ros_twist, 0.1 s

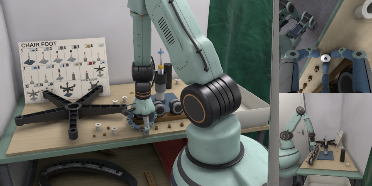R 68 -311 15, 0 0 -100, -2 -100 0, 32, tips 0 -24 132, 21 12 132, -21 12 133. Base. Camera 294 576 581, -21 -89 -40, -97 24 -2

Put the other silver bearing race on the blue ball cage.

twist: {linear: {x: 0.000, y: 0.000, z: 0.000}, angular: {x: 0.00, y: 0.00, z: 0.00}}
gripper: {position: 0.031}
thumb: {thumb_x: 0.000, thumb_y: 0.017, thumb_z: 0.000}
index: {index_x: -0.015, index_y: -0.012, index_z: 0.003}
middle: {middle_x: 0.026, middle_y: -0.015, middle_z: -0.005}
cmd_vel: {linear: {x: 0.000, y: 0.000}, angular: {z: 0.00}}
